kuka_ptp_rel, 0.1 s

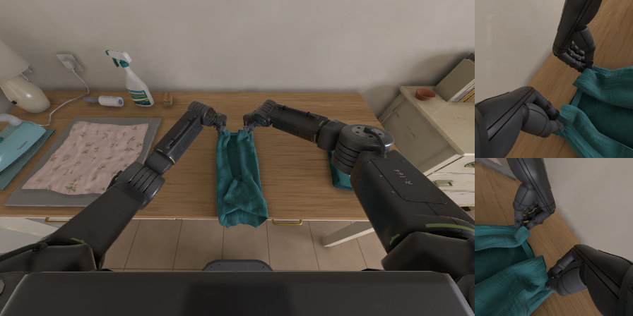R joints 72 17 -92 57 60 -38 28, 674 -50 847, 4 0 -100, 90 43 4, 0, tips 11 31 105, 18 42 106, 2 40 106, -11 38 102, -24 40 91. L joints 49 10 -41 59 33 -56 2, 674 69 847, 4 0 -100, -90 43 -4, 0, tips 12 -31 105, 19 -43 106, 4 -45 108, -10 -38 102, -24 -40 92. Torso joints 743. Base. Head 0 54. Camera 128 0 1402, 58 0 -82, 0 -100 0

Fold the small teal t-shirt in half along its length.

R: PTP_REL {A1 0.29, A2 0.79, A3 0.11, A4 1.78, A5 -1.46, A6 -0.54, A7 1.51}
L: PTP_REL {A1 -0.55, A2 0.72, A3 0.02, A4 1.96, A5 -0.32, A6 -0.09, A7 0.15}
L: GRIP(0.0)
